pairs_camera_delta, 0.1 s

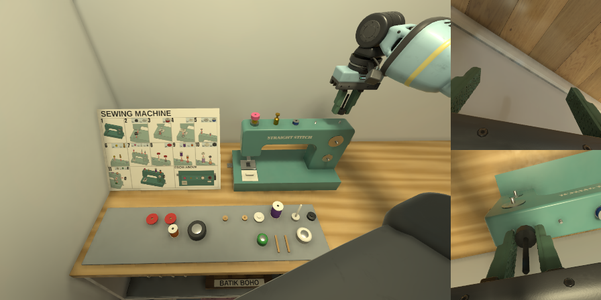R 350 -123 592, -2 73 68, -100 0 -2, 24. L -319 910 519, -12 74 67, 37 65 -66, 110. Base. Head -22 43. Camera 1391, 0 -73 -68

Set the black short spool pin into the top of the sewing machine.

R: position x=+21 y=-11 z=+8 rotation rx=+0.3 ry=+0.3 rz=-0.3 grip=-10 | L: position x=+0 y=+0 z=+0 | base forward=+0 left=+0 turn_left=+0.0
